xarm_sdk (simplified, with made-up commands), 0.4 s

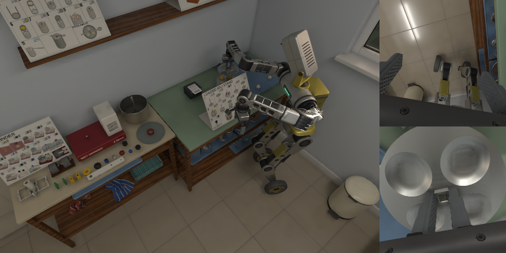R 363 -505 1010, 0 -1 -100, 100 -3 0, 19. L 490 231 1166, 0 0 -100, 0 -100 0, 110. Base. Camera 839 1038 2154, -6 -64 -76, -99 12 -3
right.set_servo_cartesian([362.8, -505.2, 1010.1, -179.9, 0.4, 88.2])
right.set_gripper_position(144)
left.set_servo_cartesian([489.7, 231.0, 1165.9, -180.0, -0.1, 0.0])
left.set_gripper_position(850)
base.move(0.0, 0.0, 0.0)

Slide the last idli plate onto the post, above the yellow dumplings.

right.set_servo_cartesian([361.5, -504.6, 975.5, -179.8, 0.4, 88.2])
right.set_gripper_position(0)
left.set_servo_cartesian([489.7, 230.9, 1165.7, -180.0, -0.1, 0.0])
base.move(-0.3, 0.0, 0.0)
